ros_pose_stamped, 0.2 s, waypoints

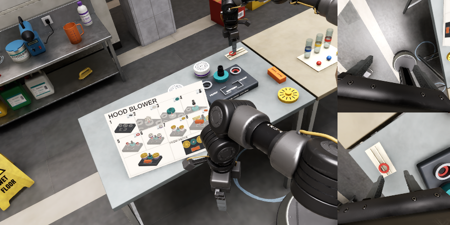R 553 -611 84, -1 1 -100, -39 92 1, 55. L 480 365 318, 0 0 -100, 0 -100 0, 110. Base. Camera 390 792 1100, 29 -64 -71, -96 -22 -19
right_pose: {position: {x: 0.5527, y: -0.6111, z: 0.0844}, orientation: {x: 0.199, y: -0.980, z: -0.005, w: 0.003}}
right_gripper: {position: 0.0545}
left_pose: {position: {x: 0.4801, y: 0.3655, z: 0.3183}, orientation: {x: 1.000, y: 0.000, z: 0.000, w: 0.000}}
left_gripper: {position: 0.1100}
base: {forward: 0.0000, left: 0.0000, turn_left: 0.000}

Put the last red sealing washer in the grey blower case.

right_pose: {position: {x: 0.5588, y: -0.6433, z: 0.0662}, orientation: {x: 0.250, y: -0.968, z: 0.001, w: 0.001}}
left_pose: {position: {x: 0.4802, y: 0.3652, z: 0.3185}, orientation: {x: 1.000, y: 0.000, z: 0.000, w: 0.000}}
